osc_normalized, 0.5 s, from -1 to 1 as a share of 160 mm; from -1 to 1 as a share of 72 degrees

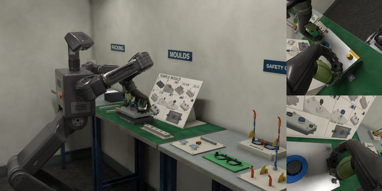R 414 -41 80, -1 -1 -100, 89 -46 0, 30, tips 12 23 124, 23 69 125, 5 68 124, -10 43 56, -22 41 51. L 386 158 86, -1 0 -100, 6 100 0, 31, tips 18 -23 124, 24 -69 126, 5 -68 125, -10 -43 56, -22 -42 51. Base. Camera -385 -1927 600, 38 90 -20, 92 -39 -1

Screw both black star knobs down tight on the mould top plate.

[-0.012, -0.007, -0.005, -0.002, 0.004, 0.026, 0.68, 0.009, -0.002, -0.001, 0.000, 0.000, 0.000, 0.000, 0.000, 0.000, 0.000, 0.000, 0.000, 0.000, 0.000, 0.000, 0.001, 0.002, 0.001, 0.000, 0.000, 0.025, 0.68, -0.010, 0.006, 0.000, 0.000, 0.000, 0.000, 0.000, 0.000, 0.000, 0.000, 0.000, 0.000, 0.000, 0.000, 0.000, 0.000, 0.000, 0.000]
